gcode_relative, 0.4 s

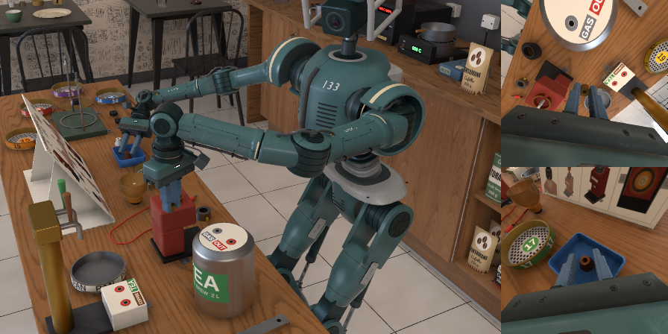R 503 -541 32, 58 58 -57, 71 -70 0, 32. L 596 136 234, 0 -1 -100, 93 38 0, 17. Base. Camera 961 1170 934, -42 -77 -49, -88 47 1

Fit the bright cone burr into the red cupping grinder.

T1 G91 G1 X-5.3 Y-11.5 Z31.8 A0.0 B0.1 C-1.2 S31.7
T2 G91 G1 X0.0 Y0.0 Z0.0 A0.0 B0.0 C0.0 S0.0
